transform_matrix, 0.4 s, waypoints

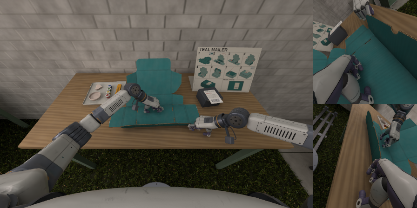R 405 -232 787, 0 0 -100, 39 92 0, 29, tips 16 17 107, 16 78 107, 6 43 74, -10 40 66, -22 39 60. L 547 19 779, 1 -1 -100, -4 100 -1, 29, tips 16 -16 107, 16 -77 108, 6 -44 74, -10 -40 66, -22 -40 59. Base. Head 0 50. Camera 123 0 1367, 65 0 -76, 0 -100 0
right matrix: -0.920 0.393 0.003 0.405 0.393 0.920 0.001 -0.232 -0.002 0.002 -1.000 0.787; gripper: 0.029; thumb: 0.016 0.017 0.107; index: 0.016 0.078 0.107; middle: 0.006 0.043 0.074; ring: -0.010 0.040 0.066; little: -0.022 0.039 0.060
left matrix: -0.999 -0.044 0.015 0.547 -0.044 0.999 -0.007 0.019 -0.014 -0.007 -1.000 0.779; gripper: 0.029; thumb: 0.016 -0.016 0.107; index: 0.016 -0.077 0.108; middle: 0.006 -0.044 0.074; ring: -0.010 -0.040 0.066; little: -0.022 -0.040 0.059
base: 0.000 0.000 0.000
head: 0.001 0.871

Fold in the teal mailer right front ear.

right matrix: -0.982 0.191 0.003 0.471 0.191 0.982 0.001 -0.218 -0.003 0.002 -1.000 0.792; thumb: 0.015 0.017 0.106; index: 0.016 0.077 0.108; ring: -0.010 0.041 0.066; little: -0.021 0.039 0.060
left matrix: -0.999 -0.044 0.001 0.546 -0.044 0.999 -0.001 0.020 -0.001 -0.001 -1.000 0.763; gripper: 0.032; thumb: 0.016 -0.015 0.108; index: 0.015 -0.080 0.110; middle: 0.006 -0.044 0.073; little: -0.021 -0.040 0.059
